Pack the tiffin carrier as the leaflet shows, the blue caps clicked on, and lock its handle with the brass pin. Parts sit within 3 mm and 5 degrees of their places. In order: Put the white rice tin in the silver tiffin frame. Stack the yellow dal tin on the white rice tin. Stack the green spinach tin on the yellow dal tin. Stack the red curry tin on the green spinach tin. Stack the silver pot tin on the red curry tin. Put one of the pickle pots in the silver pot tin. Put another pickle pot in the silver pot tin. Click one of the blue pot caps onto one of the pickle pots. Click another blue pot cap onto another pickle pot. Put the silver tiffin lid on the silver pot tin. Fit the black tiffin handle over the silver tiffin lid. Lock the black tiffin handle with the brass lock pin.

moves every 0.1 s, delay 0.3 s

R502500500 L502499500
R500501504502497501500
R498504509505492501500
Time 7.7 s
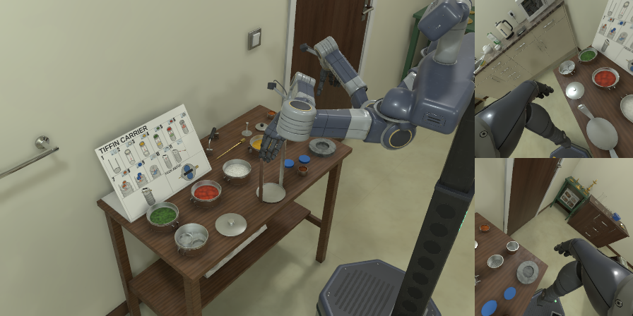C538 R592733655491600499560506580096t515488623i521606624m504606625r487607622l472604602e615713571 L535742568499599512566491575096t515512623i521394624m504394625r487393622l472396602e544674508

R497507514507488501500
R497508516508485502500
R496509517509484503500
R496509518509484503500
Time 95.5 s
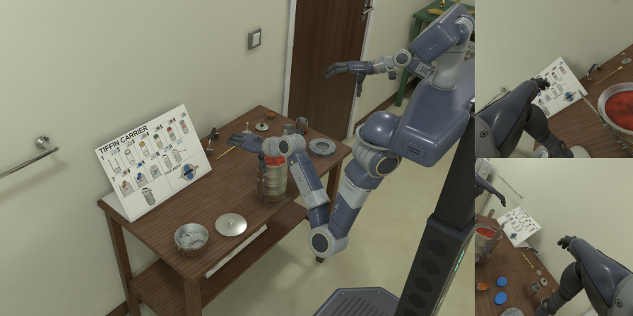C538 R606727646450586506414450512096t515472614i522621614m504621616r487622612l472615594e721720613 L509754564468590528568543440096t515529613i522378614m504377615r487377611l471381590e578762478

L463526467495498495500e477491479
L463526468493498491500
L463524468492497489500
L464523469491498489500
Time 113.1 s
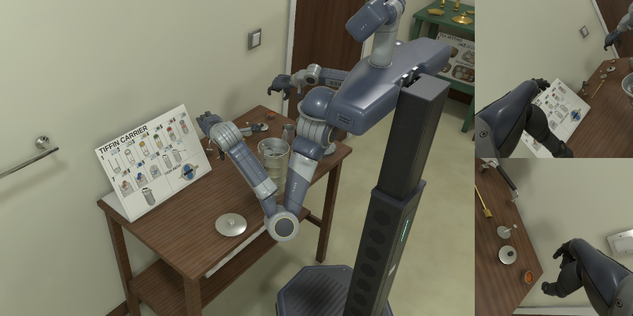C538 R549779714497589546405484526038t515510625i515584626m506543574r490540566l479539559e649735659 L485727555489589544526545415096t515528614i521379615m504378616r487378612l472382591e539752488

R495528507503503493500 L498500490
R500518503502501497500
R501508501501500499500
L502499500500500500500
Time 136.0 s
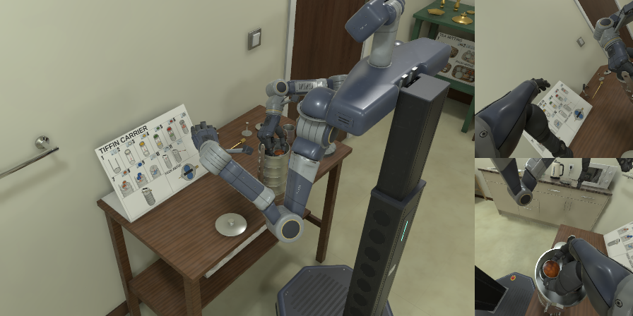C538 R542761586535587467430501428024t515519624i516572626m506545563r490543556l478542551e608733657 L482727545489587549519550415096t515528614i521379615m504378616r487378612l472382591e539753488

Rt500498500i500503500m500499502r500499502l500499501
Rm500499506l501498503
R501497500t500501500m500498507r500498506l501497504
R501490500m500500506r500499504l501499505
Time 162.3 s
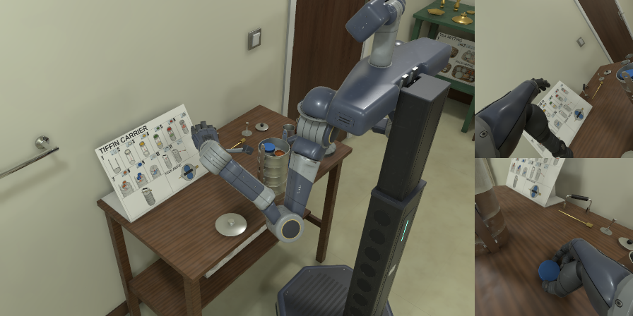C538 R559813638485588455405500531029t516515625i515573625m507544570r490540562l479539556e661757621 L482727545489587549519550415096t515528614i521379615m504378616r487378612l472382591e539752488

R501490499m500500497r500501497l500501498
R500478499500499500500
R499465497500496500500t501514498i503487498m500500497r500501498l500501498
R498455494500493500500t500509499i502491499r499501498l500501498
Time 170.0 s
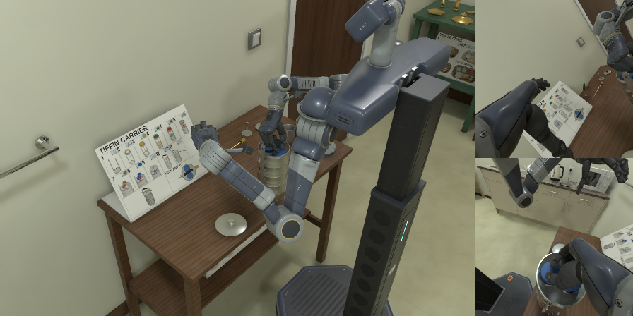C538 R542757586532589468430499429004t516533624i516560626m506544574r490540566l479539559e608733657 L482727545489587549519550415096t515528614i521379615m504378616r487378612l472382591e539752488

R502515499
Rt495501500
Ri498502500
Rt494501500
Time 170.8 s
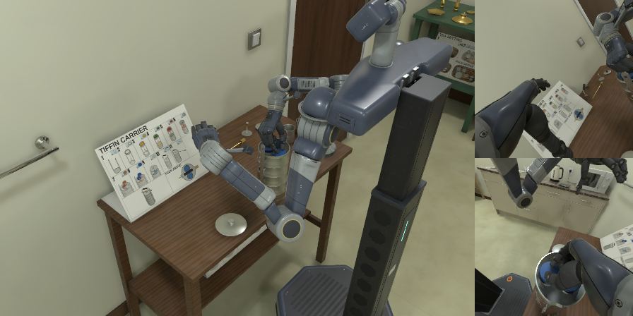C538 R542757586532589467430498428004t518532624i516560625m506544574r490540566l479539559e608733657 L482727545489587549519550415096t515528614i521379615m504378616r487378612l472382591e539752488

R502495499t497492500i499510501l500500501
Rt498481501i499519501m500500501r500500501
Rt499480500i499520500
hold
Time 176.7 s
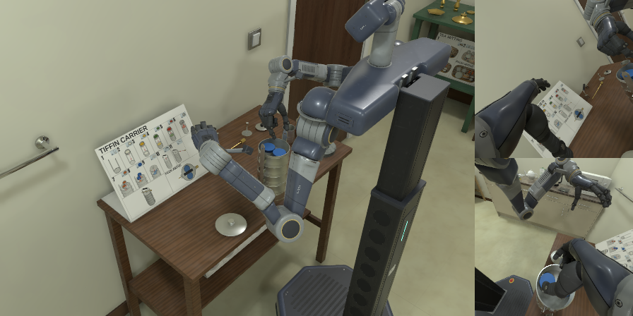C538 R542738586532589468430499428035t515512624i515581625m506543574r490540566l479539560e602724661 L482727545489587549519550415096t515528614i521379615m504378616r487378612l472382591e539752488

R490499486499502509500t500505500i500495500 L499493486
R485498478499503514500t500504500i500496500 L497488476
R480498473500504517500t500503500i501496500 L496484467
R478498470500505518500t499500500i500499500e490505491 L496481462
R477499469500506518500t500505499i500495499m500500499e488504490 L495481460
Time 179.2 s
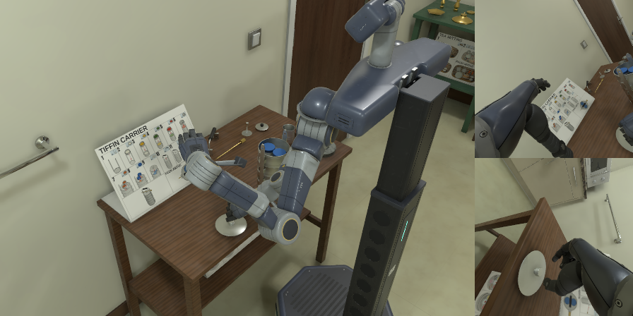C538 R502799541470582549415500447024t515520624i515574625m506544575r490540566l479539560e573735600 L477712512489587549519550415096t515528614i521379615m504378616r487378612l472382591e534737472

hold
hold
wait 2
L502498500
hold
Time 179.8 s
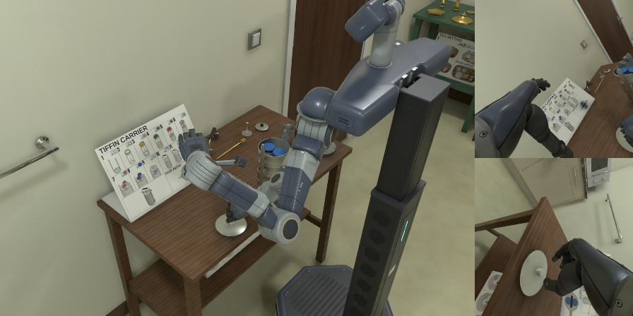C538 R502799542470582548415500447024t515520624i515574625m506544575r490540566l479539560e573735600 L477712512489587549519550415096t515528614i521379615m504378616r487378612l472382591e534737472

L502499500
hold
R500502502
R497509505e499498498
R495516508
R494519510
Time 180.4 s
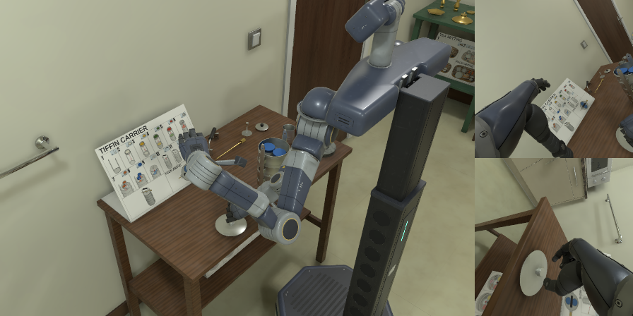C538 R502800542470582548415500447024t515520624i515574625m506544575r490540566l479539560e573735600 L477712512489587549519550415096t515528614i521379615m504378616r487378612l472382591e534737472

R495519510
R497513507500500500500
R499508504
hold
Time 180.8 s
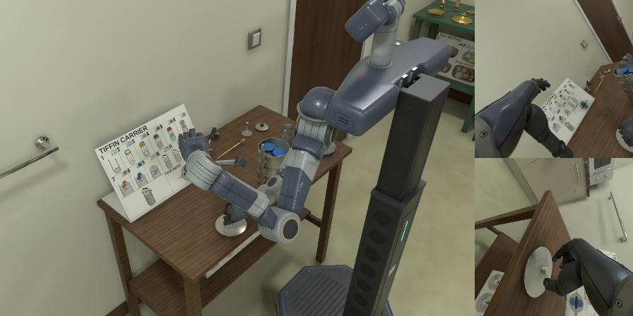C538 R499808546470582549415500447024t515520624i515574625m506544575r490540566l479539560e574736599 L477712512489587549519550415096t515528614i521379615m504378616r487378612l472382591e534737472

R501500501
Rt500502500i500499500
Rt500505500i500496500
hold
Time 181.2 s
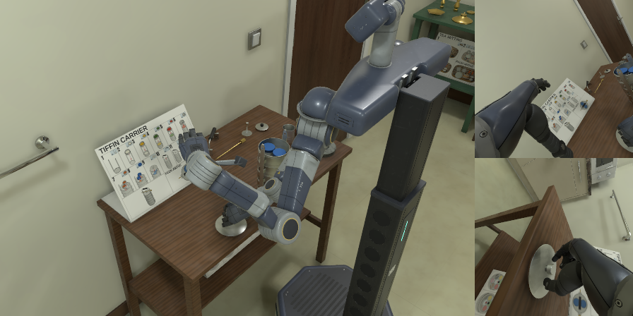C538 R499810547470582549415500447024t515520624i515574625m506544575r490540566l479539560e574737598 L477712512489587549519550415096t515528614i521379615m504378616r487378612l472382591e534737472

Rt500504500i500496500
Rt500504500i500496500
Ri500496500
Rt500504500i500496500
Rt500504500i500496500
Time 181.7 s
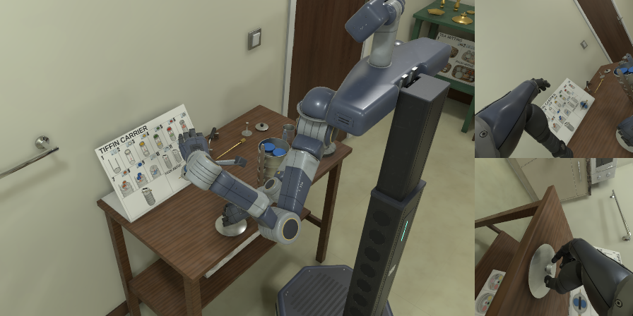C538 R499810547470582549415500447016t515525624i515569625m506543575r490540566l479539560e574737599 L477712512489587549519550415096t515528614i521379615m504378616r487378612l472382591e534737472

Rt500504500i500496500
Rt500499500i500496500
Rt500505499i500495499m500500499
Rt501513496i502488496m500500497r500500497l500500498
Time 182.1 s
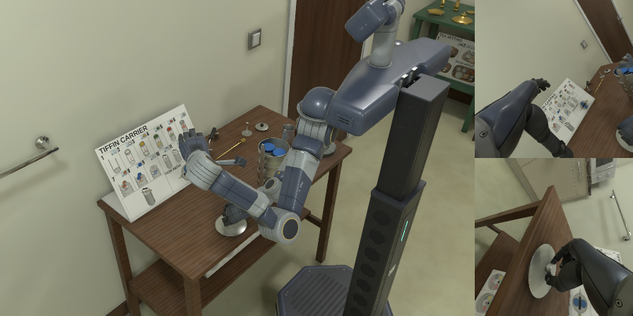C538 R499810547470582549415500447010t515529625i515565626m506543575r490540566l479539560e574737599 L477712512489587549519550415096t515528614i521379615m504378616r487378612l472382591e534737472

Rt502522493i503482493l501500497
Rt502521493i503482493m500500497r500500497
Rt502521493i503481493m500500497r500500497l501501497
Rm500500497r500500497
Rm500500497r500500497l500500498
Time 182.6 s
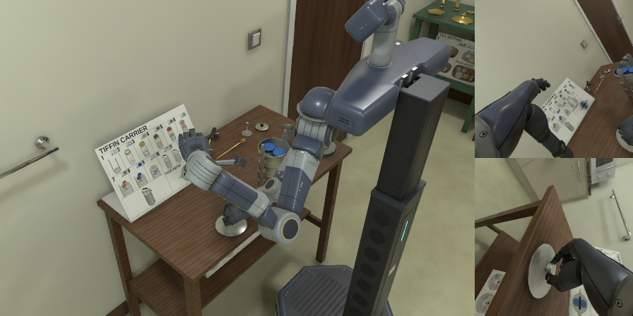C538 R499810547470582549415500447008t515531624i516563625m506544571r490540563l479539557e574737599 L477712512489587549519550415096t515528614i521379615m504378616r487378612l472382591e534737472

Rm500500497r500500497l500500498
R502490500
R502479500m500500497r500501497l500501498
R503465503
R506454505m500500497l500501498e492489520
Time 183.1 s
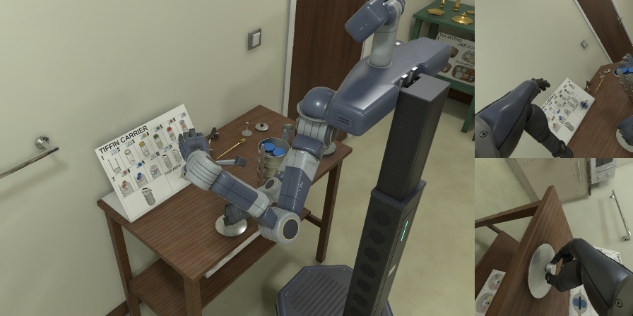C538 R499808547470582549415500447008t515531624i516563625m507544567r490540559l479540553e574737599 L477712512489587549519550415096t515528614i521379615m504378616r487378612l472382591e534737472

R508448508m500501498r499501499e491486522
R509447509e493487520
R510448510e494487518
R510448510r500502499l500501500e493485515
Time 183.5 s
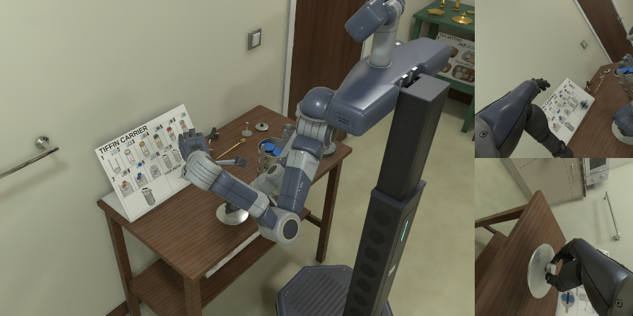C538 R501790549469582548415500447008t515531624i516563625m507544563r490541556l478541551e572733609 L477712512489587549519550415096t515528614i521379615m504378616r487378612l472382591e534737472

R511447511501501500500e493483513
R511447511e492481511
R511448510
R511448510
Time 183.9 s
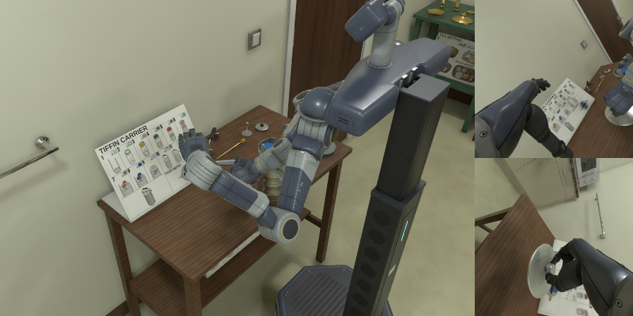C538 R505767554469582549415499447008t515531624i516563625m507545563r490543556l478542551e569727617 L477712512489587549519550415096t515528614i521379615m504378616r487378612l472382591e534737472

R513449514 L502499500
R518453518e496481513
R525466526e502487520
R532481534e511499528
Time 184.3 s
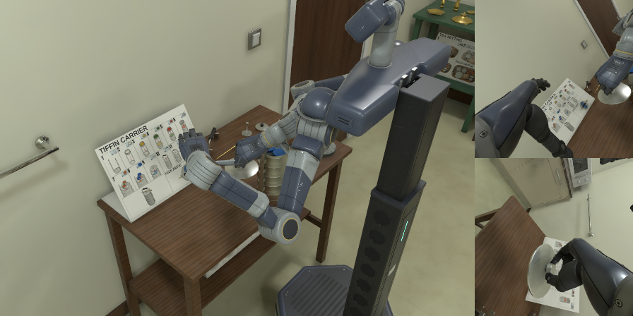C538 R509745559469582549415500447008t515531624i516563625m507545563r490543556l478542551e567719621 L477712512489587549519550415096t515528614i521379615m504378616r487378612l472382591e534737472

R536492538500501499500e518507533
R537497539e522509533
R537500539e526510533
R536502537501501500500e529510532
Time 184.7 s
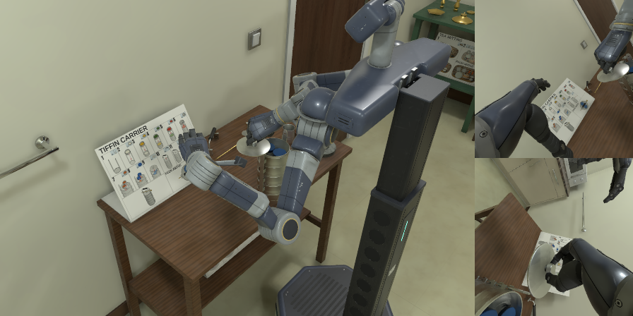C538 R522735572470582549415500448008t515531624i516563625m507545563r490543556l478542551e572718634 L477712512489587549519550415096t515528614i521379615m504378616r487378612l472382591e534737472

R528506528
R518510517
R508508508
R503504502
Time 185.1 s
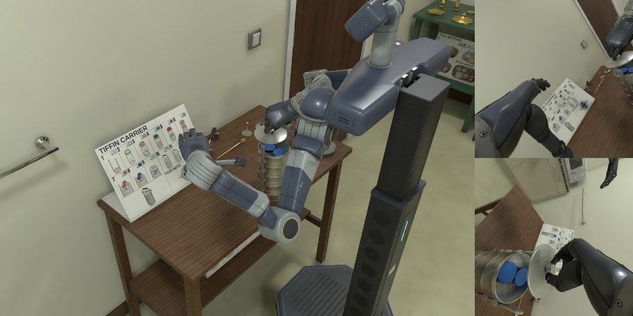C538 R536736588470582549414499448008t515531624i516563625m507545563r490543556l478542551e584722648 L477712512489587549519550415096t515528614i521379615m504378616r487378612l472382591e534737472

hold
hold
R502504501
R502510501499501500500
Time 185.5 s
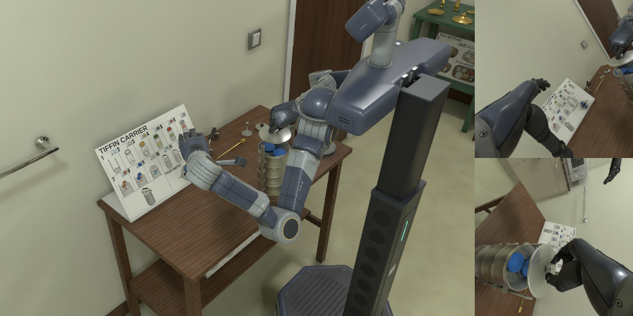C538 R538738590470582550414500448008t515531624i516563625m507545563r490543556l478542551e587724649 L477712512489587549519550415096t515528614i521379615m504378616r487378612l472382591e534737472

R501513501
R501514500
R502516500
R502517499
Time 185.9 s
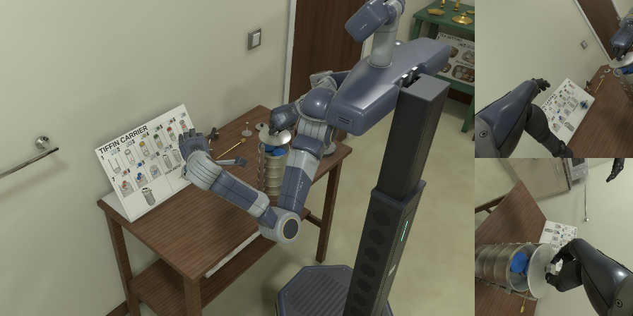C538 R538742590471582549414500449008t515531624i516563625m507545563r490543556l478542551e589726650 L477712512489587549519550415096t515528614i521379615m504378616r487378612l472382591e534737472

R502516500
R502514500
R501510500
R501507500
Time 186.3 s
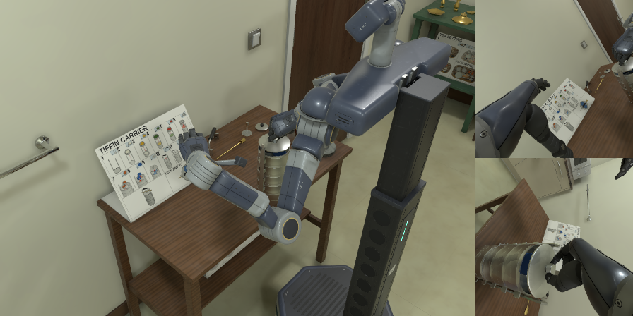C538 R538750590471582549414500449008t515531624i516563625m507545563r490543556l478542551e593730651 L477712512489587549519550415096t515528614i521379615m504378616r487378612l472382591e534737472

hold
R502501500
hold
hold
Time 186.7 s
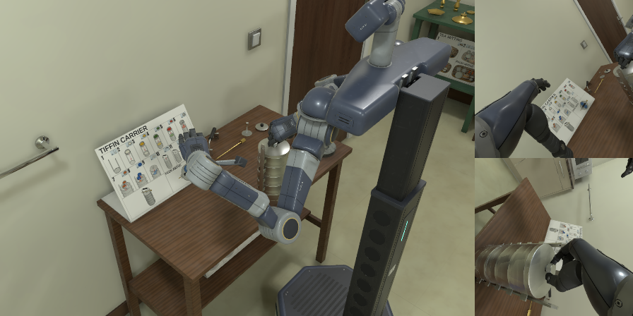C538 R538753590471582549414500449008t515531624i516563625m507545563r490543556l478542551e595731651 L477712512489587549519550415096t515528614i521379615m504378616r487378612l472382591e534737472

Rt502511497i501491497
Rt501500500i500499500
Rt500498500i500501500
Rt500497500i500502500
Rt500497500i500503500
Rt500495500i500505500m500499503r500499502l500499501
Rm500500506r500496504l501498505
Rm500500506r500499505l500499503
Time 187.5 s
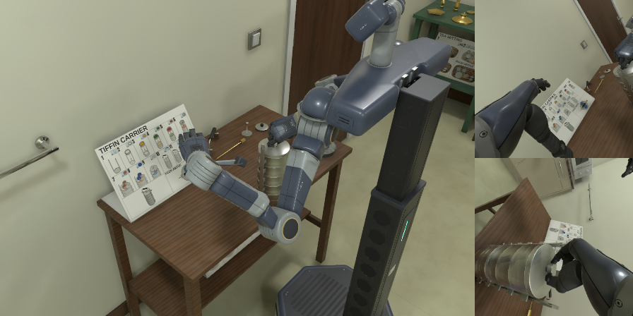C538 R538753590471582549414500449013t515527624i515566625m507545563r490543556l478542551e595732651 L477712512489587549519550415096t515528614i521379615m504378616r487378612l472382591e534737472

Rm500500506r500499503l501499505
Rm500499505r500501504l501499504
R501495500e496495502
R501487500r500500503l500500502
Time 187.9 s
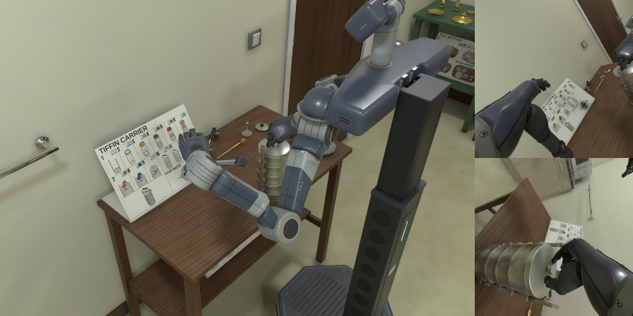C538 R538753590471582549414500449019t515523624i515570625m507544570r490541561l478540555e595732651 L477712512489587549519550415096t515528614i521379615m504378616r487378612l472382591e534737472

R502477500i500501500m499500501r500500502l500500501
R502468500
R501467500m500500501r500499501
R501473500r500499501
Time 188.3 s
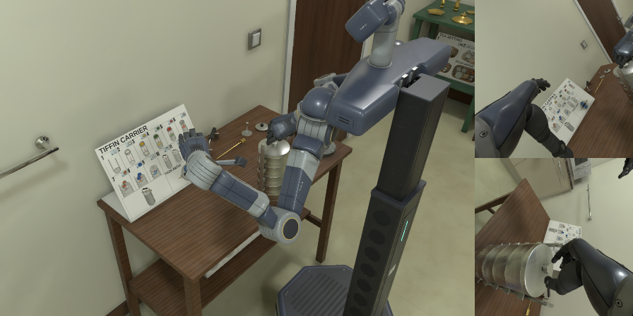C538 R538748590471582549414500449019t515523624i515570625m506543573r490541564l478540559e592729651 L477712512489587549519550415096t515528614i521379615m504378616r487378612l472382591e534737472

R502482500500500500500
R502492500
hold
hold
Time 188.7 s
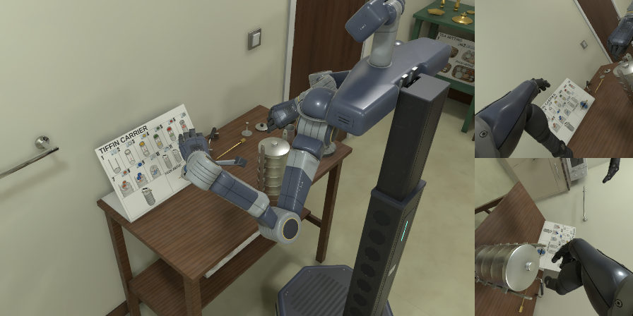C538 R538736590471582549414500449019t515523624i516571625m506543574r490540566l479539559e586724649 L477712512489587549519550415096t515528614i521379615m504378616r487378612l472382591e534737472

hold
Rt500496501i500505501m500500504
Rt500485502i502515502m499504521
Rt500474501i505526501m498527543
Rt501471498i506526498m499552543
Rt501480497i506517497m501555525
